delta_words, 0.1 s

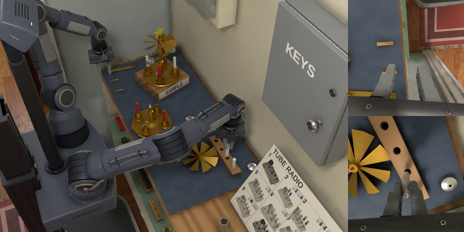R 177 1276 1038, -1 100 0, 100 1 5, 12. L -351 1250 1465, 0 100 -1, -97 0 -24, 32. Base. Camera 1386, -2 73 69, 100 3 0

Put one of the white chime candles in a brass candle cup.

R left 17 up 7 away 7 close 5 L right 0
